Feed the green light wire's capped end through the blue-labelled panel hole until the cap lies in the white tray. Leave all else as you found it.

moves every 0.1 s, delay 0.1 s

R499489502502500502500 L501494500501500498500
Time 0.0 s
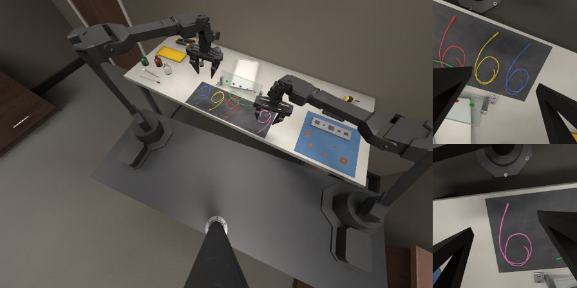C565 R556641344501600499408501539066 L488619393499600499408500539066

R500489501 L505497501501508498500
R501489500 L513501501501521498495
R505489499 L521505501501536498500
R510489497 L529510500500547498497
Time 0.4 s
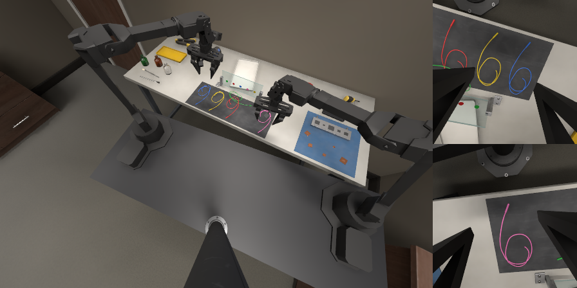C565 R557641343501600499408502539066 L490619393499600499413500550061

R514486496 L532511500500554498500
R518481495 L533512500500557499496
R519478494 L533512500500558499500
R520479494 L534512500500558499497
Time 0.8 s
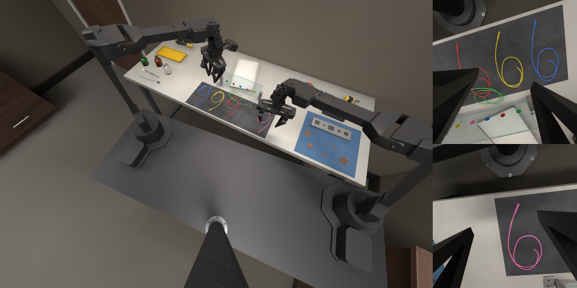C565 R561643341502600497408503539066 L498624392499600498455501589054

R520480494 L533512500500558500500
R519481494 L532511499499559501497
R516481496 L531511499500559502500
R511481497 L530511499500559503497
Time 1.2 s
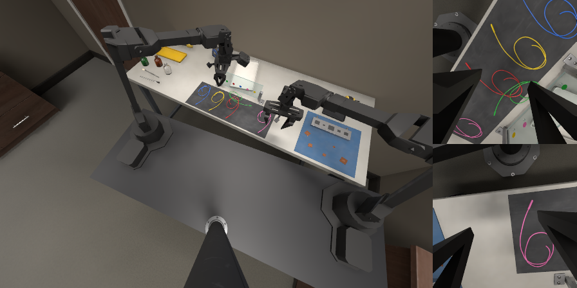C565 R568643339502600497408503539066 L507629392496600498518503598048

R507482499 L531512500501558503500
L533513500502558503497
L534514500503559502500
L533514500504559502497
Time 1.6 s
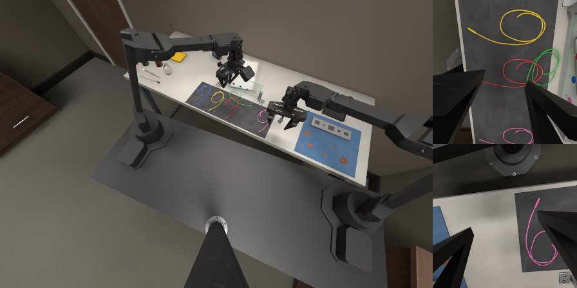C565 R570643338502600497408503539066 L515634392492600502574505567042

L534515500505559502500
L534516501506558502497
L533520500507558501500
L531523499507558501496
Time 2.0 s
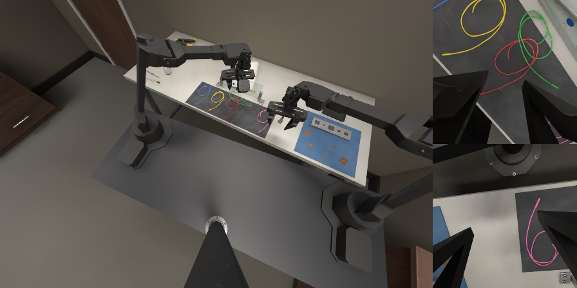C565 R570643338502600497408503539066 L525642391492599512600508501036

L531525498508559500500
L530526498508559500500
L530527497508558499500
L530526497508557498496
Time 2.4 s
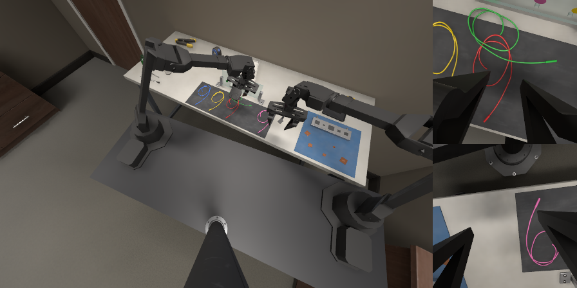C565 R570643338502600497408503539066 L533649391501598521585510448032

L528524498507551498500
L524520499506542497500
L517514499504529498500
L511507499
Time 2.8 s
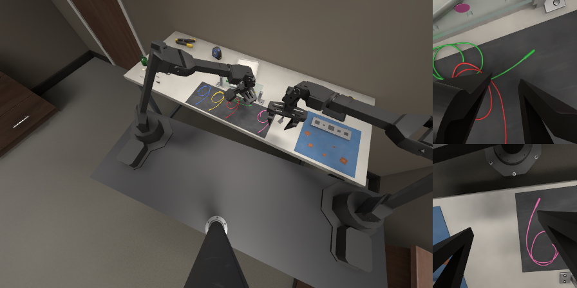C565 R570643338502600497408503539066 L541657391515596523545514412028

hold
hold
L503498500500501499496
L505501501500501500500
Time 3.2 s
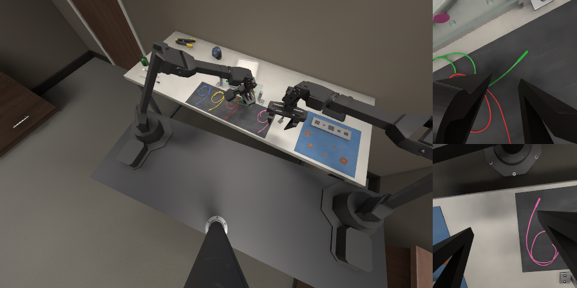C565 R570643338502600497408503539066 L543659390517596523537515408028

L508505503500502502496
L510510504499502504500
L510513504499502504500
L509514504
